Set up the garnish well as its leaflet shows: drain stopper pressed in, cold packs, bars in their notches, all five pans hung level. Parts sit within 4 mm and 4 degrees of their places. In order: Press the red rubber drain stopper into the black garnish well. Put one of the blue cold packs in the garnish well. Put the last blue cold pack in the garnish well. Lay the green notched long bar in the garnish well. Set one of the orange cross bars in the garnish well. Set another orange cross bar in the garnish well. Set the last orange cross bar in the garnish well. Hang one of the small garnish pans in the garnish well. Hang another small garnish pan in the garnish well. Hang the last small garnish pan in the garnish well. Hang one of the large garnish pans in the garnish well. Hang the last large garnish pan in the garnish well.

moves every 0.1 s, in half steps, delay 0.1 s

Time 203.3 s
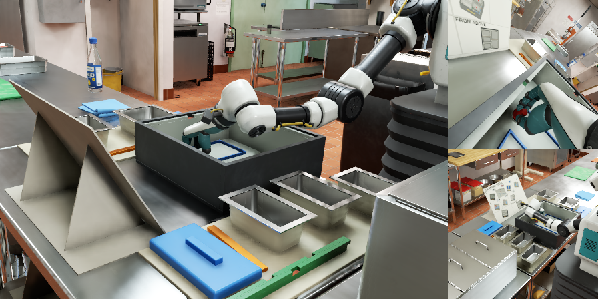C520 R486607522496600504418495557006t515535624i523556625m505558625r489543556l478542551e582567541

R503496501
hold
R502496499
hold
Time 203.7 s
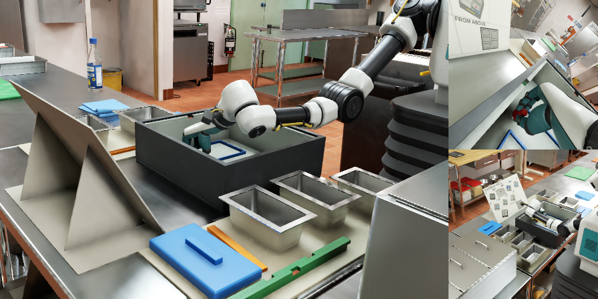C520 R486607522496600504418495557006t515535624i523555625m505558625r489543556l478542551e582567541

hold
hold
hold
R503500501
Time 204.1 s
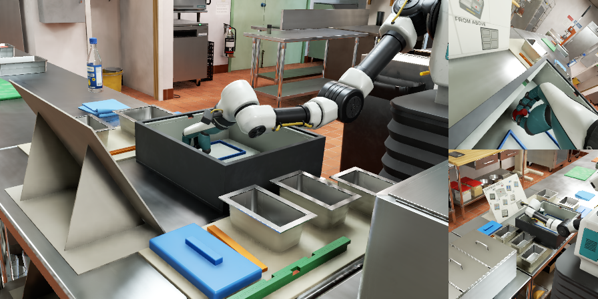C520 R486607522496600504418495557006t515535624i523555625m505558625r489543556l478542551e582567541

R503506501
R503510501
R502514499
R502514499
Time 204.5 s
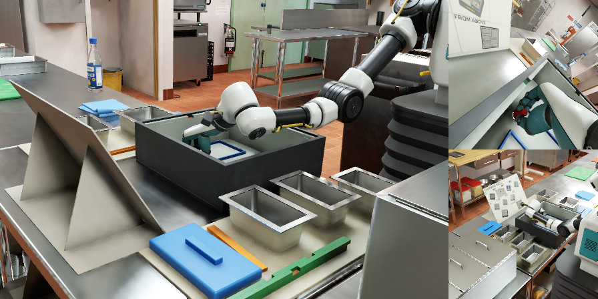C520 R486608522496600504418494557006t515535624i523555625m505558625r489543556l478542551e582567541

R502516499
R502520499
R502524499
R502526499
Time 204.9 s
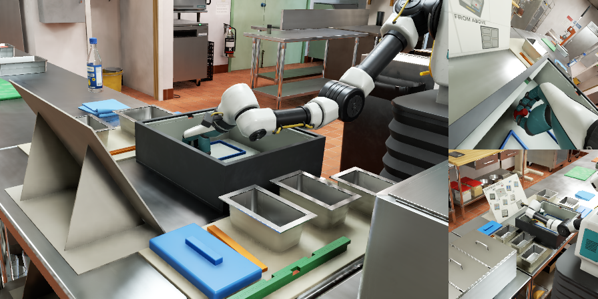C520 R486609522495600503418494557006t515535623i523555625m505558625r489543556l478542551e581567541

R503528501t502519493i498490496
hold
R502528499
hold
hold
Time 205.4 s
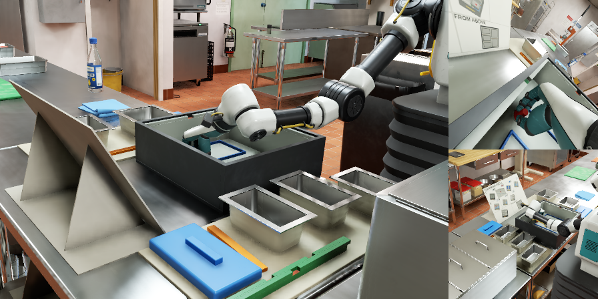C520 R486609522495600503418494557006t514535623i523555625m505558625r489543556l478542551e581566541

R502526499
R502520499
R502516499
R502510499
R503504498
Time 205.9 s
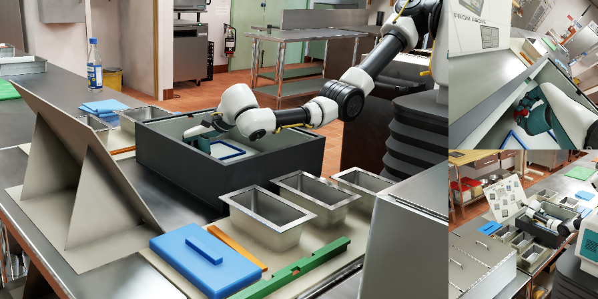C520 R486609522495600503418494557006t515535623i523554625m505558625r489543556l478542551e581566541

R503498498
R503494498
R503492498
hold
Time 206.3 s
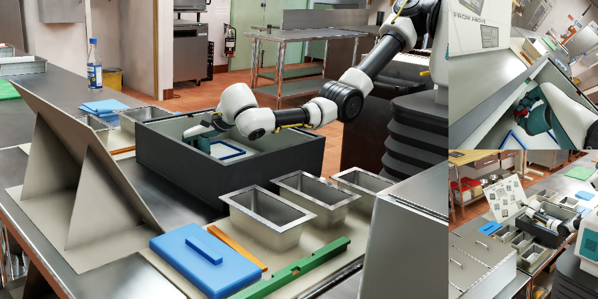C520 R486609522496600503418495557006t515535623i523555625m505558625r489543556l478542551e581567541

hold
hold
hold
R503492498
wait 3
R503494498t501513496i499493498m500493497
Rt500504499i500498499m500498499
R503492498t500499500i500501500m500501500
R503490498t500497500i500503500m500503500
R502482499t500494500i500506500m500505500
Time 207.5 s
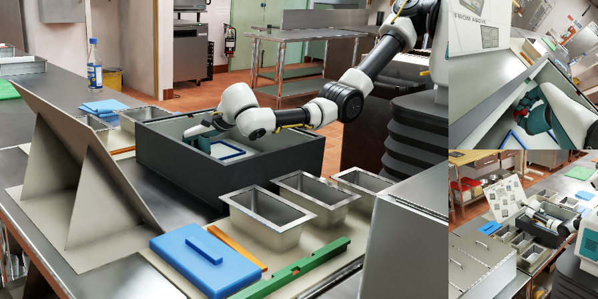C520 R486608522496600504418495557008t515535624i524556625m505560626r489543556l478542551e582567541

R503474501t500489500i501514499m501510499r500499502l500500503
R503472501t500492501i500511500m501510499r500498506l501498505
R503474501m501505500r500498504l501498506
R503482501r500498506l501499503
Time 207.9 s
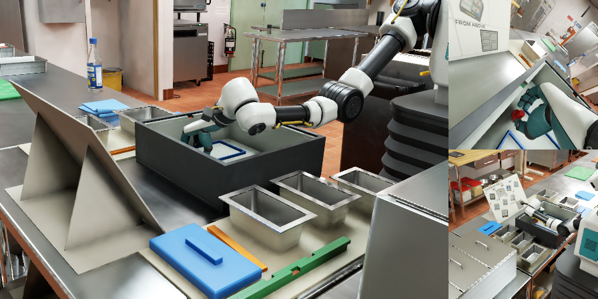C520 R486605521496600503418495557028t515526624i524568625m506569625r490542558l478541553e581567541

Rr500499505l500500502
R503496501m500499500l500500502
hold
Rr500500501
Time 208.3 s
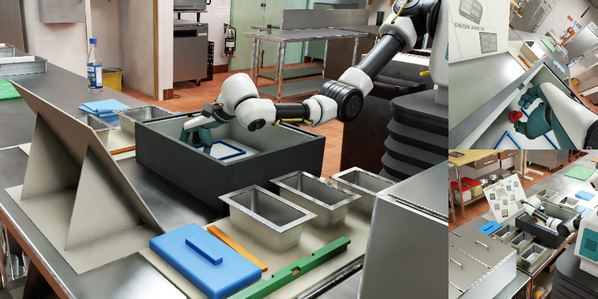C520 R486603522496600503418495557030t514524625i524569625m506570625r490540565l478540557e581566541

Rr500500501
Rl501499501
R501482502t501498500i500501500m500501500
R501456504500498500500
R491430518500492500500
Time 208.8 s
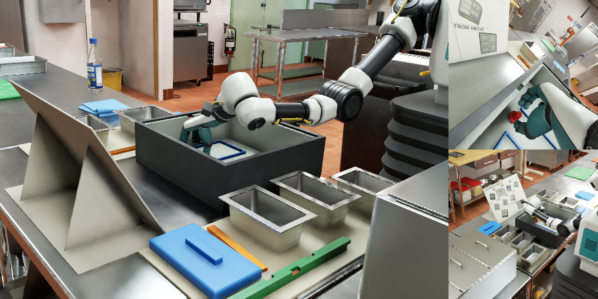C520 R486601522496600503418495557031t515524625i524570625m506570625r490540566l479539559e581566541

R478418539500484500500
R465420562500476500500
R455432576500470500500
R448440585500466500500
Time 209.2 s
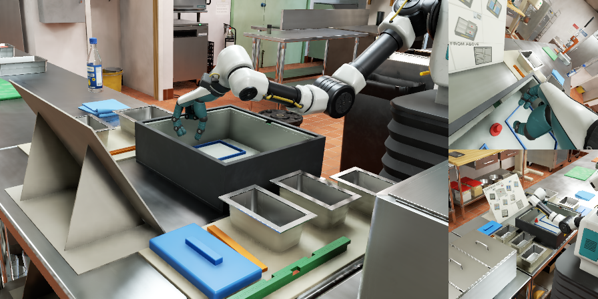C520 R481587530496600503411495546033t515522625i524570625m506571625r490540566l479539559e577565546

R447444586501464502500
R455450573501470502500
R468458557500476500500
R482472534498486501500
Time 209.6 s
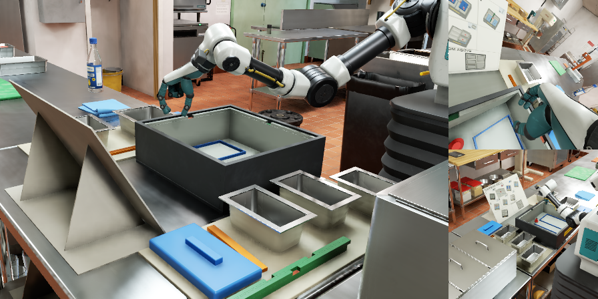C520 R470577546495600502403495525033t515522625i524570625m506571625r490540566l479539559e569561561

R494484516
hold
hold
hold
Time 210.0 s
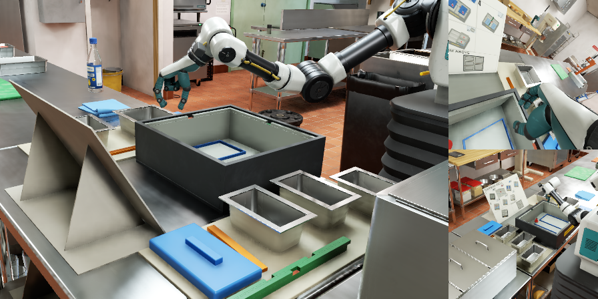C520 R468575549495600501402494521033t515522625i524570625m506571625r490540566l479539559e566559565

hold
B500500503
B500500511
B499500523
B499500535
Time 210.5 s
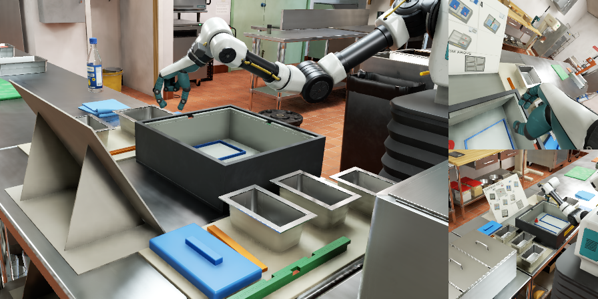C520 R468575547494600501402494520033t515522625i524570625m506571625r490540566l479539559e566559564

B499500546
B499499555
B499499563
B498500570
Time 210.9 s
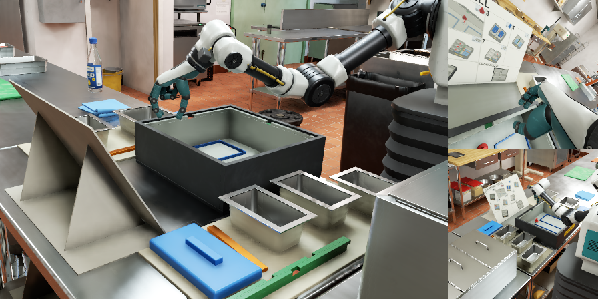C520 R469575521494600501400494507033t515522625i524570625m506571625r490540566l479539559e564559551

B498500576
B498499578
B498499576
B498500575
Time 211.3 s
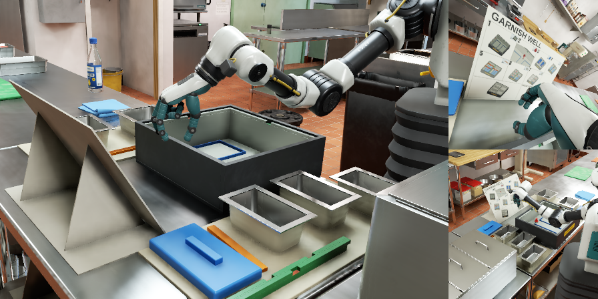C520 R479575479494600499401494485033t515522625i524570625m506571625r490540566l479539559e564559529

R501496502500498500500 B499500572
B499499565
B499499557
B499500549
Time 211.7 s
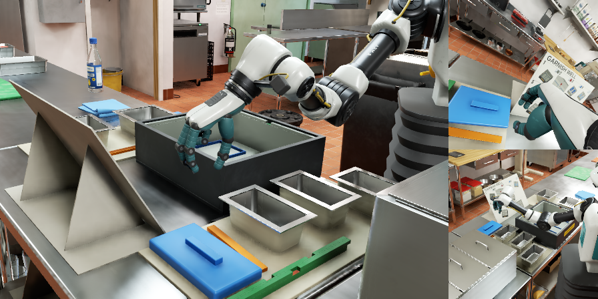C520 R496575441495600498407495463033t515522625i524570625m506571625r490540566l479539559e569559508

B499500539
B499500528
B499500515
hold
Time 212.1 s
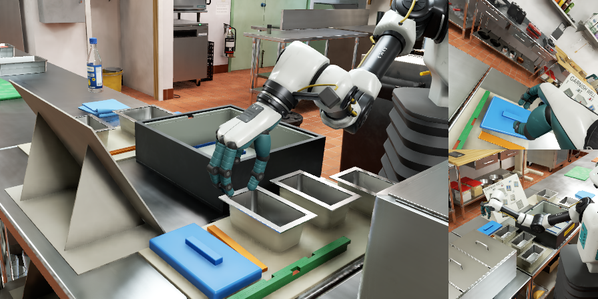C520 R510575421495600498413494452033t515522625i524570625m506571625r490540566l479539559e574559498

hold
hold
hold
hold
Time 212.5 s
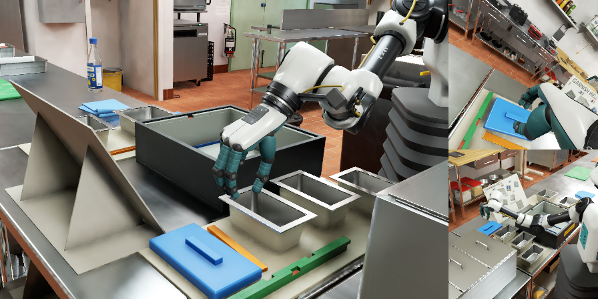C520 R511575420495600498413495451033t515522625i524570625m506571625r490540566l479539559e574559497

R504496502
R502506503e498508501
R502522503e497524499
R502540503e497540499
R503544501e497548499
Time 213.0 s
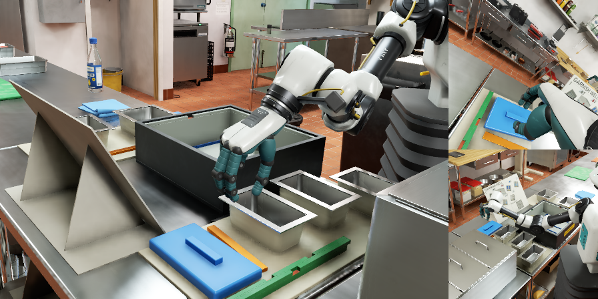C520 R511577420495600498413494451033t515522625i524570625m506571625r490540566l479539559e574561497

R503536501e496546498
R503520501e496532498
R502502503
hold
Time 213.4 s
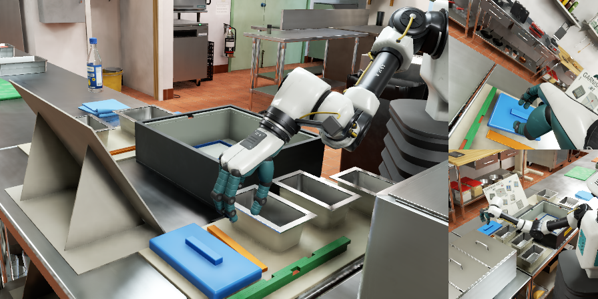C520 R511586420495600498413495451033t515522625i524570625m506571625r490540566l479539559e574570497

hold
hold
hold
R483514507502494499500
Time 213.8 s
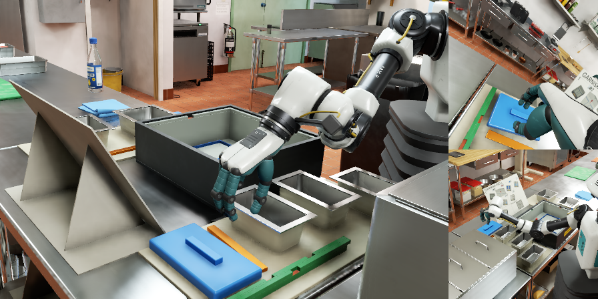C520 R511585421495600497413494451033t515522625i524570625m506571625r490540566l479539559e574570497

R461532514502488496500
R438550522504482495500
R432556524501478494500
R441548520502480496500
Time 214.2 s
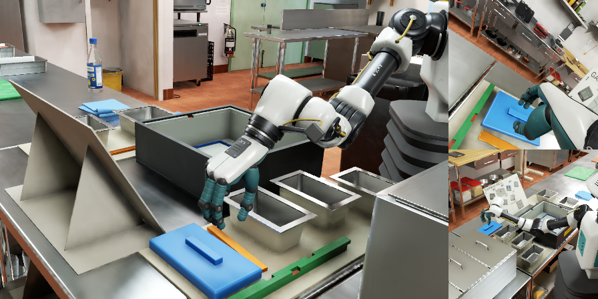C520 R504591423497600499417497445033t515522625i524570625m506571625r490540566l479539559e570568500

R458534516501486497500
R479516509500492500500
hold
hold
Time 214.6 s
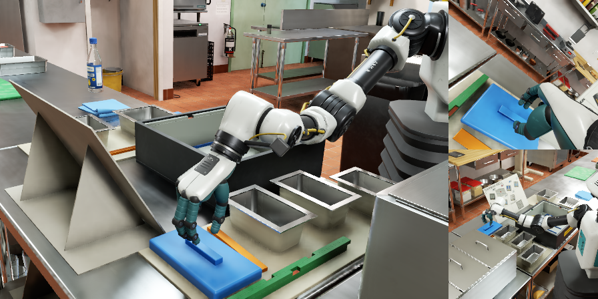C520 R494600426500600500423500436033t515522625i524570625m506571625r490540566l479539559e565565501

hold
hold
hold
hold
R504514502
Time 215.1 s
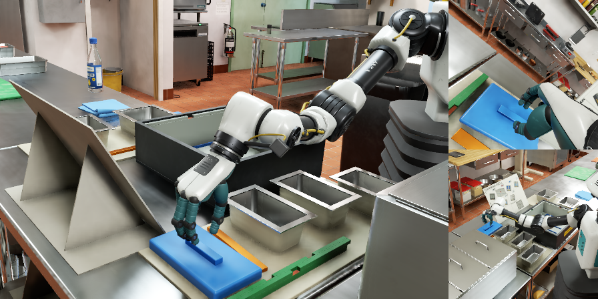C520 R494600426500600500423500436033t515522625i524570625m506571625r490540566l479539559e565565502

R507530503499500498500
R508538504
R505530504
R504518502
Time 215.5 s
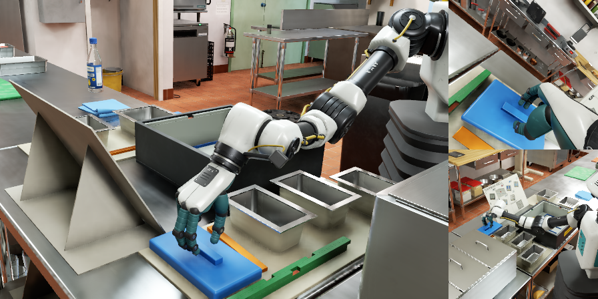C520 R495606426500600500423500436033t515522625i524570625m506571625r490540566l479539559e566567502

hold
Rt500501500
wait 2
Rt500513500i500488500m500488500
hold
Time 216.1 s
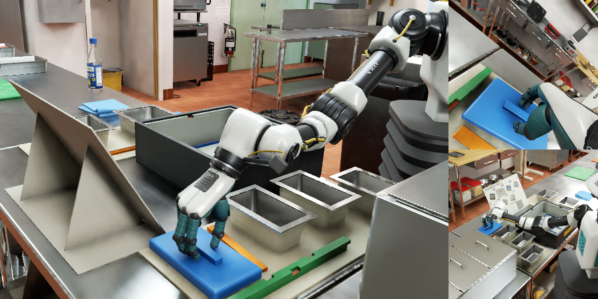C520 R495608426500600500423500436033t515522625i524570625m506571625r490540566l479539559e566567502

Rt500510500i500491500m500491500
Rt502518494i498492497m500493496r500500499l500500499
Rt504532485i497485493m499486492r500500497l500500497
Rt505538480i497482492m499483490l501500497
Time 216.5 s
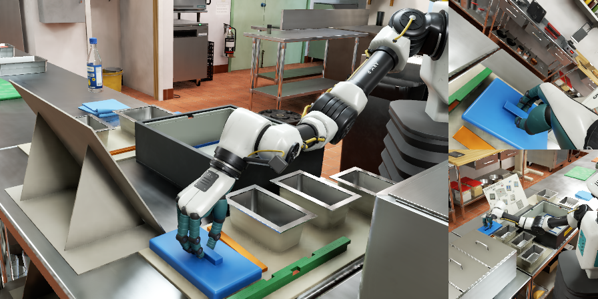C520 R495607426501600500423500436014t515532625i524561626m506561626r490540566l479539559e566567502

Ri497482492m499483491r500500497
Rt505539479i497480491m499481490r500500497l501501498
Rt505538479l501500498
Rt505537481i497481492m498482491r500500497l500500498
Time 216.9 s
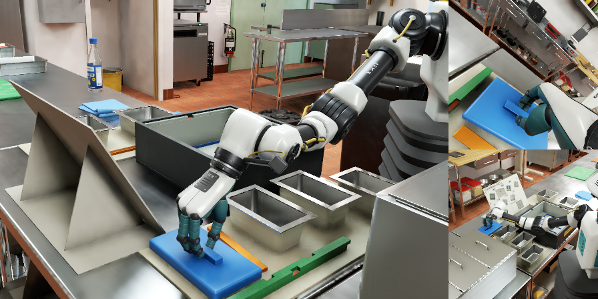C520 R495608426500600500423500436012t515534624i524560625m508561624r490540562l479540556e566567502

Rt504535482i496483493m497484492r500501497l500500498
R503494501t503532485i496485494m497485493l500500498
R503480501t503530486m498486493r500501497l500501498
R503460501t503529487i497486495r500501498l500501498
R503430501m499486493r500501498
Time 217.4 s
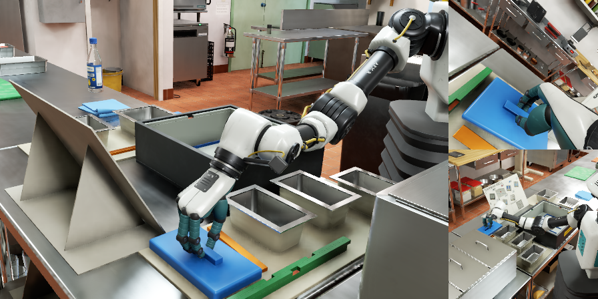C520 R495607426501600500423501436012t515534624i524561625m507561625r490541558l479540553e566567502

R502406503t503528487r500501499l500501499
R502388503t503528488m499487494r500501499l500501499
R504384502
R504386502
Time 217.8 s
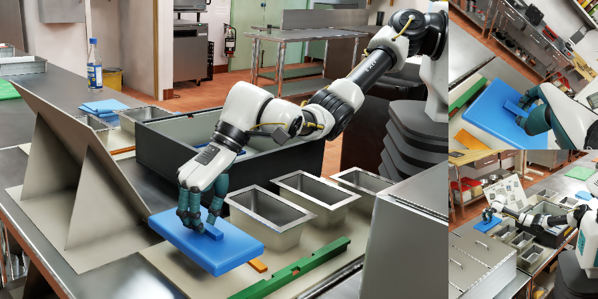C520 R495592426500600500423500436012t515534624i524561625m507561625r490542557l478541551e564564502

R502396503
R502418503
R504440502
R504466502
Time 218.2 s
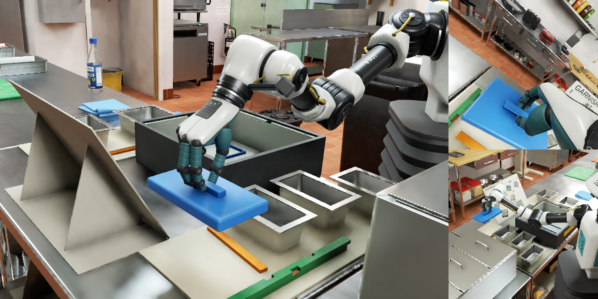C520 R495573426500600499423500436012t515534624i524561625m507561625r490542556l478542551e562556498

R504482502
hold
hold
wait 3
B499499497
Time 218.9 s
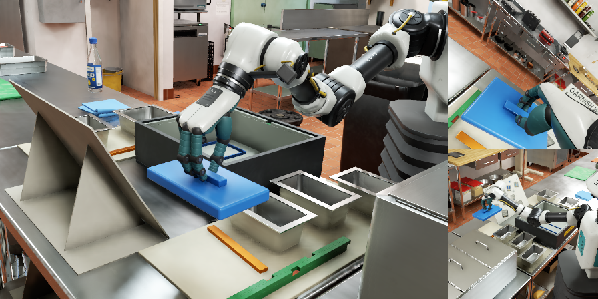C520 R495570426501600500423500436012t515534624i524561625m507561625r490542556l478542551e562554497

B495497489
B490494477
B485492464
B480489452
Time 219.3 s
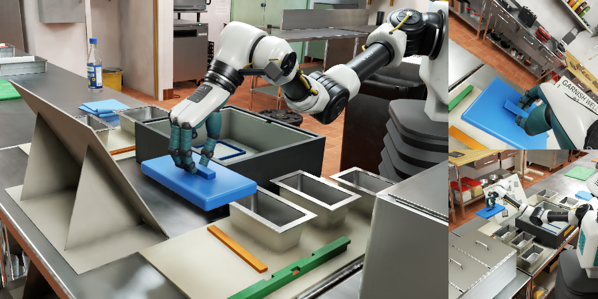C520 R489570436500600500420500440012t515534624i525561625m507561625r490542556l478542551e560554503

B475487443
B472485436
B469484429
B467483424
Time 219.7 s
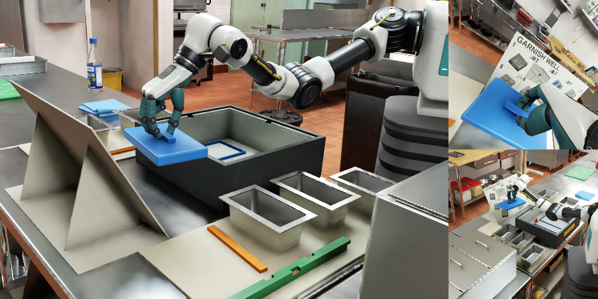C520 R469570483500600500411500455012t515534624i525561625m507561625r490542556l478542551e551555532

B466483423
Rm498486493r499501499 B467483423
B467484425
B470485430
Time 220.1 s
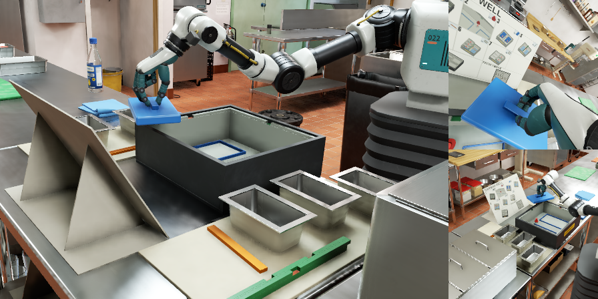C520 R456570545500600499403500477012t515534624i524561625m507561625r490542556l478542551e548554574

B472485436
B477487446
B480489455
R503492498 B486492466
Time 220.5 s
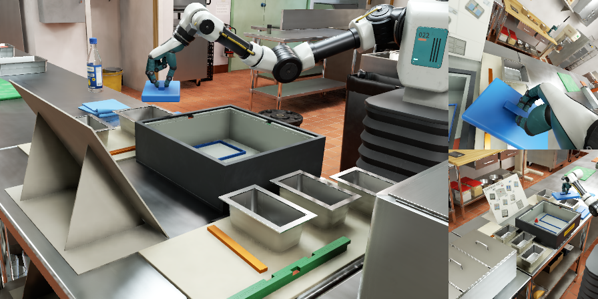C520 R457570595500600499400500495012t515534624i524561625m506561625r489543556l478542551e552554608

B491495477
hold
hold
hold
